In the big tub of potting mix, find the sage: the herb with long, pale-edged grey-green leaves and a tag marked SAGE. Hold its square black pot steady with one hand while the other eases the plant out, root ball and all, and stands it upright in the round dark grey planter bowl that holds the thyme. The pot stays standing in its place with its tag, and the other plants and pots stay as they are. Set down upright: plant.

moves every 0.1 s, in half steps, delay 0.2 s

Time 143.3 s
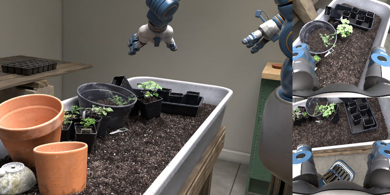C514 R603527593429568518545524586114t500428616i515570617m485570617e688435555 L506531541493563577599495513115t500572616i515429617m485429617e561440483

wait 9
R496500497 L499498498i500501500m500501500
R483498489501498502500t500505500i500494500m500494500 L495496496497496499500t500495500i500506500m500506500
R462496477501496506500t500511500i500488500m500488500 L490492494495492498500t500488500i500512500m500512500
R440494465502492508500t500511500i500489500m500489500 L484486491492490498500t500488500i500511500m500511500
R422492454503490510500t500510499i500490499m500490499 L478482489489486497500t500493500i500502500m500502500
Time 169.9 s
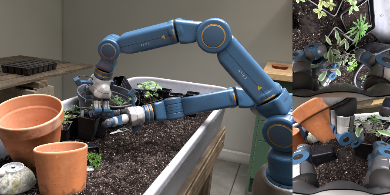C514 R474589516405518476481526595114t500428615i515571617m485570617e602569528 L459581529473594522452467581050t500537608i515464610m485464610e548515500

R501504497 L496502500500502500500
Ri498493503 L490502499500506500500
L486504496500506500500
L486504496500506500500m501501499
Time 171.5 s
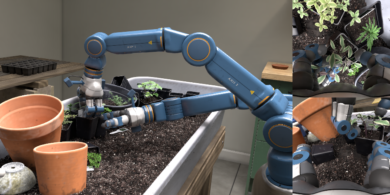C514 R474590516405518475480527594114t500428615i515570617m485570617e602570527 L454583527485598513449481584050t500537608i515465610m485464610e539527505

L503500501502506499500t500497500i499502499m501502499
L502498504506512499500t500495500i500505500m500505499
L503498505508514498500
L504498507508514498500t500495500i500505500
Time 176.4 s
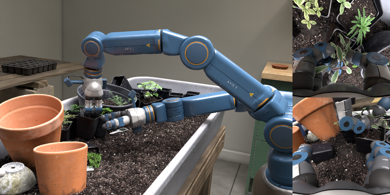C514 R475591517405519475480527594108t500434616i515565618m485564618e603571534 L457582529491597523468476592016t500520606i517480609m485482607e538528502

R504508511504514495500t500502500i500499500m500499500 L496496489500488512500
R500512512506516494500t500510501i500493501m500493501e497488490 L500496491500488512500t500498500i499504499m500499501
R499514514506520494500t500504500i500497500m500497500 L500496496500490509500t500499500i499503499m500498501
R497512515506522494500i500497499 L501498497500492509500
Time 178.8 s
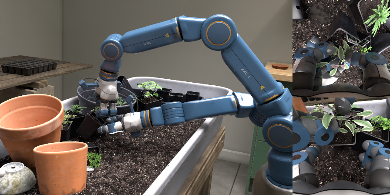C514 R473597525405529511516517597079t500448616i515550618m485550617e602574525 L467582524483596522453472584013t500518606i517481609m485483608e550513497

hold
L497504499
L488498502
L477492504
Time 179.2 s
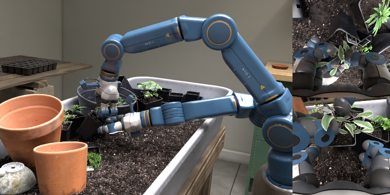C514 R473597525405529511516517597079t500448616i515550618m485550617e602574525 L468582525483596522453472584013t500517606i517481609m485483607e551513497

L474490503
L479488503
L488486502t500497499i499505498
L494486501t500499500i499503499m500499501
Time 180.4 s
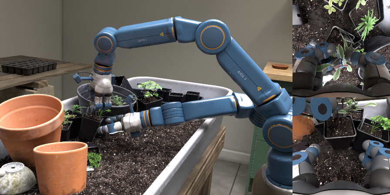C514 R473597525405529511516517597079t500448616i515550618m485550617e602574525 L463578525484596522453473584013t500518607i517482609m485484608e547516499

L515502499498500480500m500502499
L519506497497498479500t500495497i499505498
L521504497497498479500
L524502498497498479500t500495496m500502499
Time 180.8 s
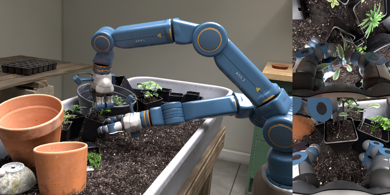C514 R473597525405529511516517597079t500448616i515550618m485550617e602574525 L465578525493597521451478584012t500518607i517482609m485485608e545518500

L521504497499498482500t500494496i499506497
L515504499500500487500
L511502499501500493500
hold
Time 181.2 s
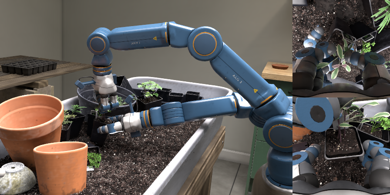C514 R473597525405529511516517597079t500448616i515550618m485550617e602574525 L469579525507598520447487584010t500517607i517483609m485486607e542522501

hold
Lt500497498i498504498m500499501
Lt500499499i497503499m500498502
Rt500502500i500498500m500498500
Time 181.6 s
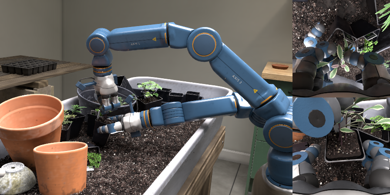C514 R473597525405529511516517597079t500448616i515550618m485550617e602574525 L470579525509598520447487584009t500516606i518483609m485486607e542522501

Rt500504500i500495500m500495500 L499502498
R502500499 L499504498
R503500501t500504500i500495500m500495500 L498506496
Rt500504500i500495500m500495500 L498508496t500498499m501501500
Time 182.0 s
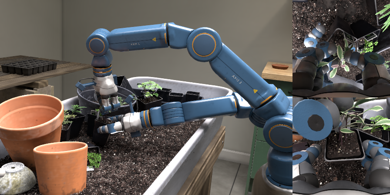C514 R473597525405529511516517597075t500450616i515548618m485548617e602574525 L470580525509598520447487584010t500516607i517483609m484485609e542522501

R501500502t500504500i500495500m500495500 L498508496
R499500503t500505500i500495500m500495500 L499506498
Rt500505500i500495500m500495500
Rt500505500i500495500m500495500 L500500500
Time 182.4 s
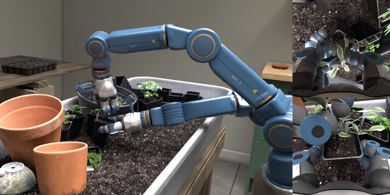C514 R474597525405529511516517597065t500455616i515543618m485543617e602573526 L470582524509598520447488584010t500517607i517483609m485485609e541523501

Rt500505500i500495500m500495500
Rt500506500i500495500m500495500
Rt500500499i500495500m500499500
Rt500504499i500497499m500497499
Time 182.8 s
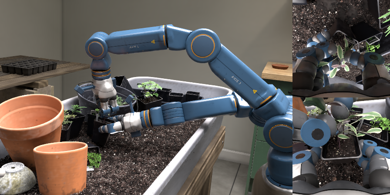C514 R473597525405529511516517597055t500460616i515538618m485538618e602574526 L469582524509598520447488584010t500517607i517483609m485485609e541523501

Rt500507498i500495499m500494499
Rt500511497i500493498m500492498 L504496498
L506492499
Rt500510498i500492498m500492498 L506486499
L506482499
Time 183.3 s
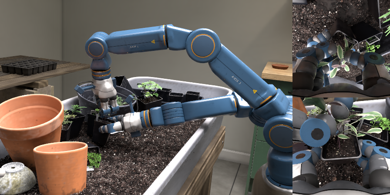C514 R473597525405529511516517597053t500461616i516536617m485537617e602574526 L470582524509598520447488584010t500517607i517484609m485485609e541523501

L506482499
L506482499
L504484500499500498500
L504486500
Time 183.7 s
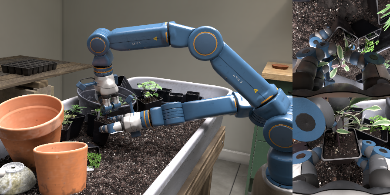C514 R474597525405529511516517597051t500462615i515536617m485537617e602574526 L471579524509598520447487584010t500517607i517484609m485485609e543521500

hold
hold
hold
hold
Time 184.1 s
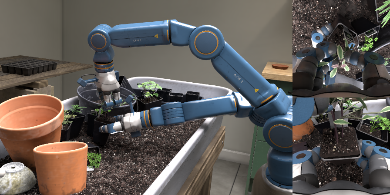C514 R474597525405529511516517597051t500462616i515536617m485537617e602574526 L472576524509598520446488584010t500517607i517484609m485485609e543521500

R503498501 L500502500499500498500
R504498500498500496500 L499504498499500494500
R507496501498500492500 L497508499499500489500
R509494500499500489500 L497514499499500485500
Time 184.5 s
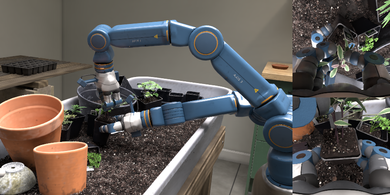C514 R474597525405530511516517597051t500462616i515536617m485537617e602573527 L472577524510598519446489584010t500517607i517484609m485485609e543521500

R512494500500500487500 L500516500498500483500
R511498499499498485500 L501516497497500481500
R511496499497498486500 L501516497498498483500
R509498500498500488500 L501516497499498485500t500497498i496502499m501501499
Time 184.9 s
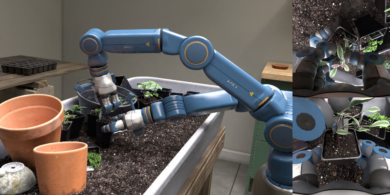C514 R476597525408537510518517597051t500462616i515536617m485536617e602570529 L471579524520596518446495584010t500517607i517484609m485485609e537529502

R507498501500500491500 L502512499500500487500
R504498500499500494500 L502508499500500491500
L502506499500500496500
hold
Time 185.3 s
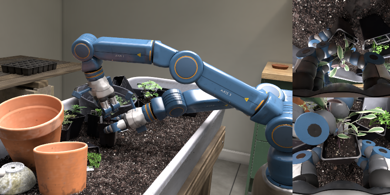C514 R478597525412546509518515597052t500462616i515535617m484536617e602569528 L471582524531593517445503583010t500516607i517484609m485485609e531540503

hold
hold
L504480498
L504462500
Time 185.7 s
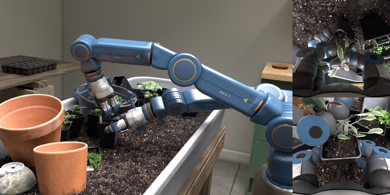C514 R478597525412547509518516597052t500461616i515535617m484536617e602569528 L471583524532593517445503583009t500516607i517484609m485485609e530542503

L504462500
L504478500
L504490500
hold
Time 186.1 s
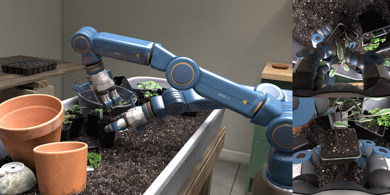C514 R478596525412547509518516597051t500462616i515535617m485536617e602569528 L472576524532593517445503583010t500516607i518484609m485485609e529545502

L502498499
hold
Lt500496498m501502498
hold
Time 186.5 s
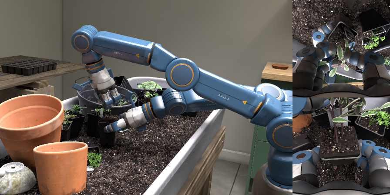C514 R478596525412547509518516597051t500462616i515535617m485536617e602569528 L472576524532593517445503583010t500516607i518484609m485485609e528545502

hold
hold
L504498498
hold
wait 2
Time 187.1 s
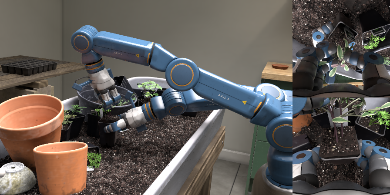C514 R478597525412547509518516597051t500462616i515535617m485536617e602569528 L472576524532593517445503583009t500516607i518483610m485485608e529544502

L502498504501500506500
L512498500501500515500t500496497i495503499m501503498
L523496496502502520500t500498498i495502499m501501499
L522500495502502520500
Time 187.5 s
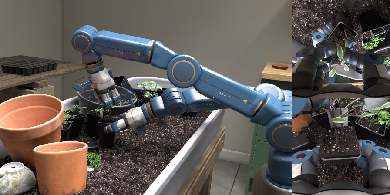C514 R477597525412547509518516597051t500462616i515535617m485536617e602569528 L472576524530594518445502583009t500516607i518483610m485485608e531540502

L513504495501500515500
L510504497501500511500
L508502498
hold
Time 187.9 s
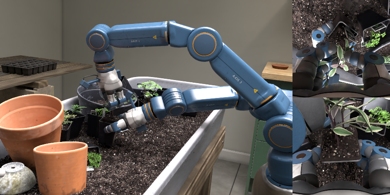C514 R478597525412547509518516597051t500462616i515535617m485536617e602569528 L475576523517597519446493584010t500516607i518484609m485485608e543521501

L502500499500500500500
hold
hold
L498502501
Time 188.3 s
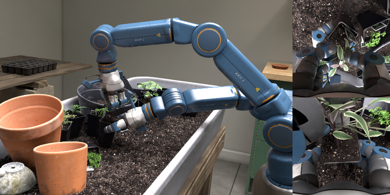C514 R478597525412547509518516597051t500462616i515535617m485536617e602569528 L476576523514597519446491584010t500516607i518484609m485484609e545519500

L496504500
L494508501
L496512500
L498514501
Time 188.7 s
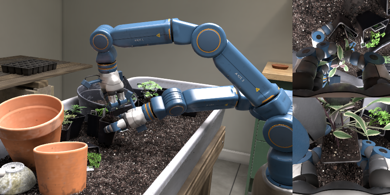C514 R478597525412547509518516597051t500462616i515535617m485536617e602569528 L476577523514597519446491584010t500516607i517484609m485485608e544519500

L498512501
L498508501
L500506500
hold
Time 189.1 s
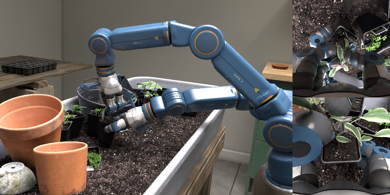C514 R478597525412547509518516597051t500462616i515535617m485536617e602569528 L475579524514597519446491584010t500516607i517484609m485485608e543521501

hold
Lt500497498m500502499
hold
hold
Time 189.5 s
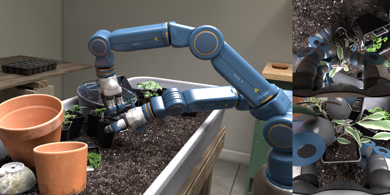C514 R478597525412547509518516597051t500462616i515535617m485536617e602569528 L475580524514597519446491584010t500516607i517484609m485485608e543521501

L500494500499500498500
L501488502498500496500
L499484503498500496500
L499482503496500497500
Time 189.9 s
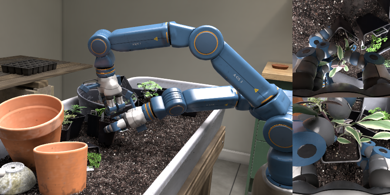C514 R478596525412547509518516597051t500462616i515535617m485536617e602569528 L474580524514597519446492584010t500516607i517484609m485485608e543521501

L499482503496500497500
L500482504498500496500
L499482503500500496500
L499480503500500496500
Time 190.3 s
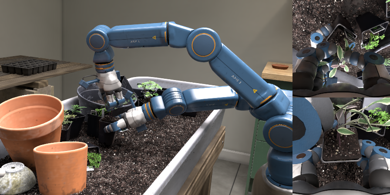C514 R478596525412547509518516597051t500462616i515535617m485536617e602569528 L474576524517597516446495584009t500516607i517484610m485485608e542523502

L498480501500500496500
L498480501
L498488501499500498500
hold
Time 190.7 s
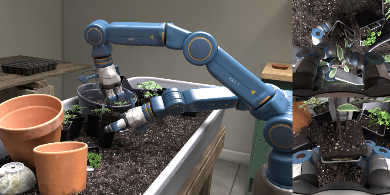C514 R478596525412547509518516597051t500462616i515535617m485536617e602569528 L474572525520597516446497584009t500516607i517484610m485485608e539526503

L500498500
hold
L502498499
R501500497504502503500 L505500497503500501500
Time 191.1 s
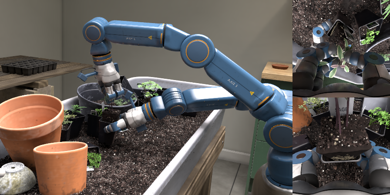C514 R478597525412547509518516597051t500462616i515535617m485536617e602569528 L473571525520597515446498584009t500516607i516483610m485485608e538528503

R504502498507502508500 L508500493
R505502497509502509500 L510498492504502503500
R506506499509502509500 L511500494504504503500
R505506497508502510500 L510502492504502503500
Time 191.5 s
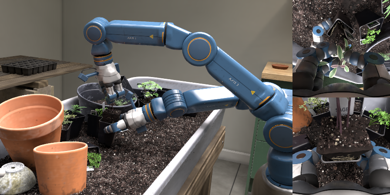C514 R478597524411544511519514597051t500462616i515535617m485536617e603567530 L474571524520597516446497584009t500516607i516484610m485485608e539526502

R505504497507500508500 L510500492504502503500
R504500498505500504500e501488497 L508500493
hold
hold
